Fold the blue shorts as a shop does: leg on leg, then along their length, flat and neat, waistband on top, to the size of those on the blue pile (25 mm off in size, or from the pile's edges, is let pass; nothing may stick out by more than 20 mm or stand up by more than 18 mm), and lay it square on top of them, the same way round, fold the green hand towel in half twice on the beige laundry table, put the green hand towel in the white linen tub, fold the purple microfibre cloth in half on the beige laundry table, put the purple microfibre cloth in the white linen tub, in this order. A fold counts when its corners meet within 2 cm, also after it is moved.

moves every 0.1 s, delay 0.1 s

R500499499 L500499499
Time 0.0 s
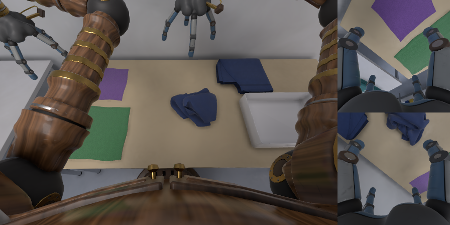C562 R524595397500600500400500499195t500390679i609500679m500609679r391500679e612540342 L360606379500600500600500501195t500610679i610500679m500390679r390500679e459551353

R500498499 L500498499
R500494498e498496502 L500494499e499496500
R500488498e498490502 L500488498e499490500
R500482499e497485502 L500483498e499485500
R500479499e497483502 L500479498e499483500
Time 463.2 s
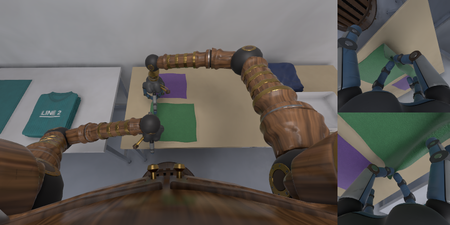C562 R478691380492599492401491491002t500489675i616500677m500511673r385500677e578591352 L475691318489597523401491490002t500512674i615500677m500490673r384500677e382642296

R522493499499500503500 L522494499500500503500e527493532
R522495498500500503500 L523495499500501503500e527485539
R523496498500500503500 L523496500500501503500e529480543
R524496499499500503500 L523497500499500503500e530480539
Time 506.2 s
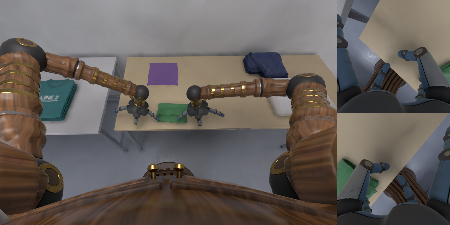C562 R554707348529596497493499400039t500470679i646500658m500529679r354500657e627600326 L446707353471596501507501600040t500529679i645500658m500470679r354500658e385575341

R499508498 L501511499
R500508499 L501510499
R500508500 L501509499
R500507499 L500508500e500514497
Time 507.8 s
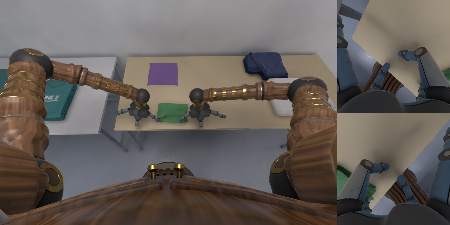C562 R558713349528596497493499400039t500470679i646500657m500529679r354500657e629602323 L446715353472596501507501600040t500530679i645500658m500470679r353500656e385582340

R505499499
R504500499 Lr504501503
Rr504499503
hold
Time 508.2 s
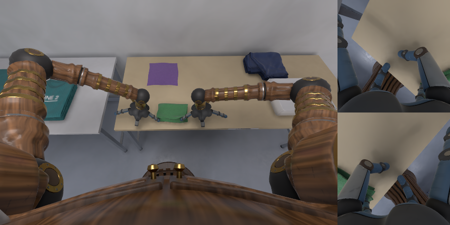C562 R560713349528596497493499400039t500470679i646500657m500529679r353500657e630601322 L446715353472596501507501600040t500530679i645500658m500470679r353500657e385582340

L499500499
hold
Lr502500502
hold
R501498497r502500502 L499498498
R502496494 L499495496
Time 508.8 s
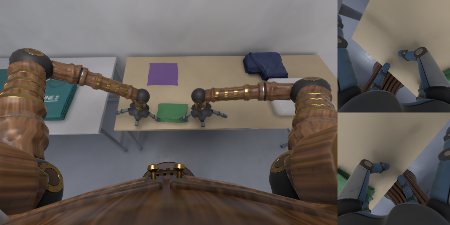C562 R560713349528596497493499400039t500470679i646500657m500529679r355500658e630601322 L446715353472596501507501600040t500530679i645500658m500470679r354500657e385582340

R503494493 L498492494
R503493492 L498491494r500499500
R504491492r500501500 L497490494r499500499
R505490493r498500499 L496489494r498500499
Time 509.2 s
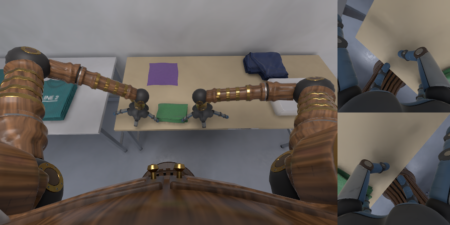C562 R561711346529596497493499400039t500470679i646500657m500529679r356500659e632600321 L445712351472596501507501600040t500530679i645500658m500470679r356500659e383580340

R506490493r498500498 L495488495
R506490493 L494488495
R507489494 L493489496
R508489495 L493490496
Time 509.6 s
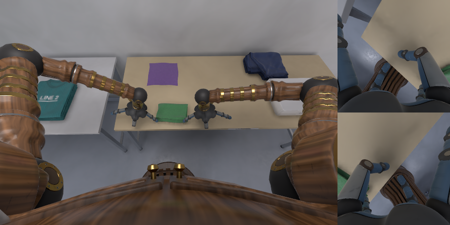C562 R564707343529596497493499400039t500470679i646500657m500529679r355500658e635597319 L443707350472596501507501600040t500530679i645500658m500470679r354500657e380577339

R508490497 L493491497
R507491498 L494491498
R505494498 L495494498
R502497499 L497497499
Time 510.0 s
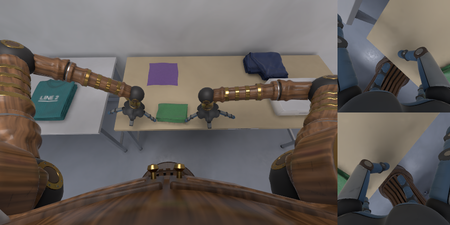C562 R567702342529596497493499400039t500470679i646500657m500529679r354500657e639593317 L440703349472596501507501600040t500530679i645500658m500470679r354500658e377573337

hold
hold
hold
hold
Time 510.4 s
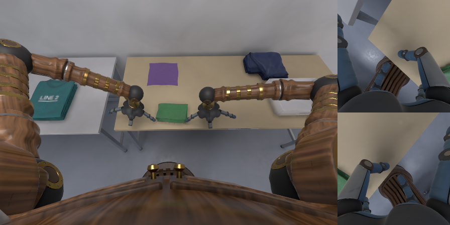C562 R568702342529596497493499400039t500470679i646500657m500529679r354500657e639593317 L440702349471596501507501600040t500530679i645500658m500470679r354500658e377572337

R495499501500500501500
R490499503500500502500
R486500504500500502500
R482500505501500503500
R479500507501500504500
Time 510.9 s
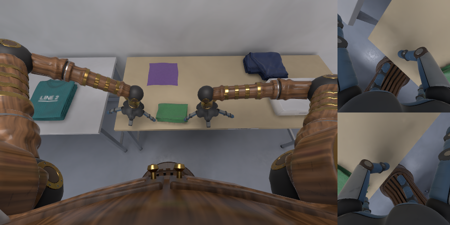C562 R564702344527596497493499400039t500470679i646500657m500529679r354500657e637594318 L440702349471596501507501600040t500530679i645500658m500470679r354500658e377572337

R477501507501500505500
R476501507501500506500
R474501508501500506500m500501500
R473503508501500506500
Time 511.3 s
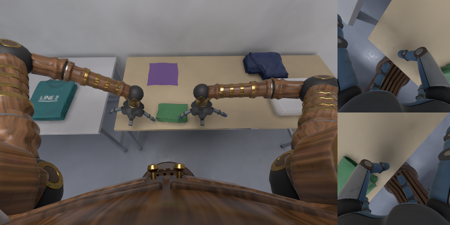C562 R554702347520598498493500400039t500470679i646500657m500529679r354500657e634597320 L440702349471596501507501600040t500530679i645500658m500470679r354500658e377572337

R472504507501500506500
R472503507502500506500
R473504506502499507500
R474505506501500507500
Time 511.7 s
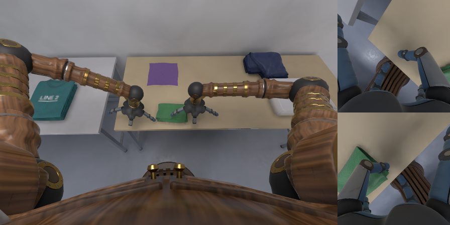C562 R542704351511599500493500400040t500470679i646500657m500530679r354500657e629602323 L440702349471596501507501600040t500530679i645500658m500470679r354500658e377572337

R474505505501500506500
R475505504501500506500
R477507503501500506500
R479509503501500505500
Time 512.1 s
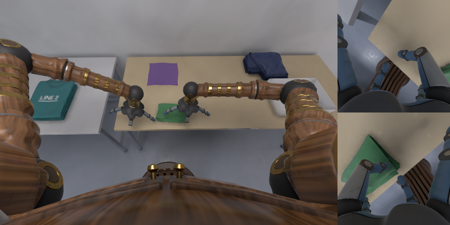C562 R530707354502600501493501400040t500470679i646500657m500530679r354500657e624607324 L440702349471596501507501600040t500530679i645500658m500470679r354500658e377572337

R481511502501500504500
R483512501501500503500
R485511501501500503500
R488509500
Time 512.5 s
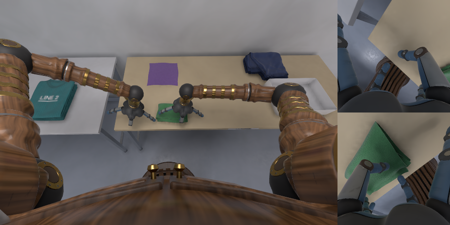C562 R521712356496600501493501400040t500470679i646500657m500530679r354500657e619612325 L440702349471596501507501600040t500530679i645500658m500470679r354500658e377572337

R492507500501500502500
R496504500
R499501499500500501500
hold
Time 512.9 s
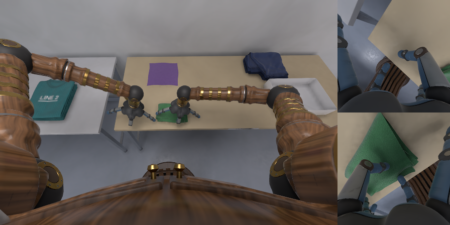C562 R517715356494600502493502400040t500470679i646500657m500530679r354500657e617615325 L440702349472596501507501600040t500530679i645500658m500470679r354500658e377572337

R501499499
hold
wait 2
R501499500
hold
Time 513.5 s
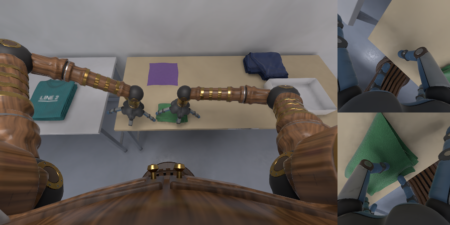C562 R517715356493600502493501400040t500470679i646500657m500530679r354500657e617615324 L440702349471596501507501600040t500530679i645500658m500470679r354500658e377572337

hold
hold
R500501499499500500500t500499500m500501500
R500501498497500500500t500498500m500502500
R500501498496500500500
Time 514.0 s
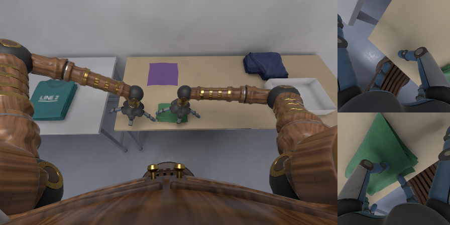C562 R517715357493600501493501400040t500470679i646500657m500530679r354500657e617615324 L440702349471596501507501600040t500530679i645500658m500470679r354500658e377572337

R500502498496500500500
R500502497497500500500
R500502498497499500500t500503500m500497500
R500501499t500503499i499500501m500495498r501500501
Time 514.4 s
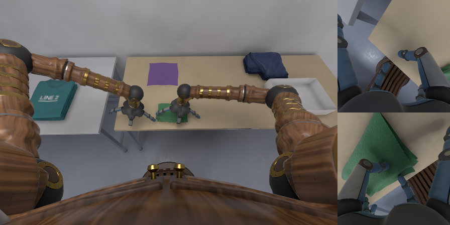C562 R517716356493600496493495400044t500468679i646500657m500532679r354500657e616615325 L440702349471596501507501600040t500530679i645500658m500470679r354500658e377572337

R500500501t500507497i494500505m500489495r504500504
R501500502t500510495i493500506m500485493r507500506
R501500502t500508497i492500506r508500506
R500499503i492500506m500494498r508500506
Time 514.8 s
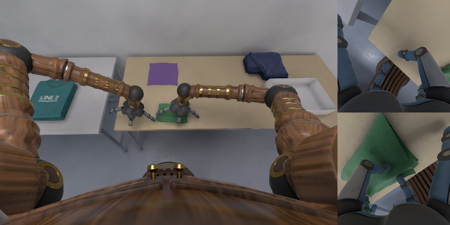C562 R517717357493600494494494400026t500475676i642500661m500521675r358500661e615615326 L440702349471596501507501600040t500530679i645500658m500470679r354500658e377572337

R500499503t500502500i492500506r508500506
R500499502t500502500i492500505m500498500r508500505
R500499502i492500505r508500505
R501499503t500502500i492500505m500498500r508500505
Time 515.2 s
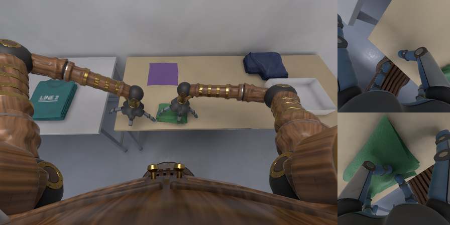C562 R517717358493600494494493400015t500481674i632500668m500515673r368500668e615615326 L440702349471596501507501600040t500530679i645500658m500470679r354500658e377572337

R501499503i492500505m500498500r508500505
R500499503t500502500i491500505m500498500r509500505
R500499502m500497500r508500504
R501499502t500502499m500497499r506500503
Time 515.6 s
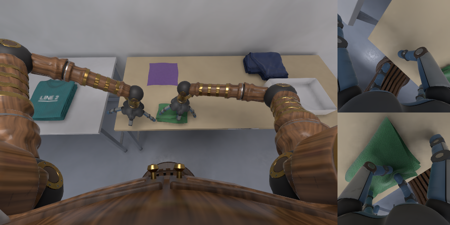C562 R517716360493600494494493400010t500483674i622500675m500513673r378500674e615615326 L440702349471596501507501600040t500530679i645500658m500470679r354500658e377572337

R501499502t500502500i497500501m500497499
R500499502r502500501
R500499501i498500501
Rt500502500m500498500
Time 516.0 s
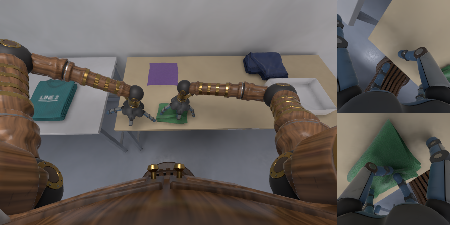C562 R518716361493600494494493400005t500485674i617500677m500510672r384500677e614615327 L440702349471596501507501600040t500530679i645500658m500470679r354500658e377572337

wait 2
Rt500502499m500497499
hold
Rt500503499
Rm500497499
R500498498
R500497497
